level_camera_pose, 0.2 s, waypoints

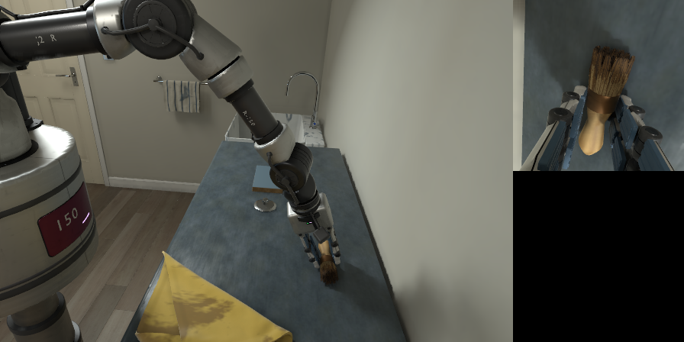R 177 508 575, 39 92 10, -92 38 9, 33. Camera 543, 2 46 89, 100 -3 0
R544627394539592510408538509033

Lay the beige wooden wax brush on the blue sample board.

R544623395539592510408538509024
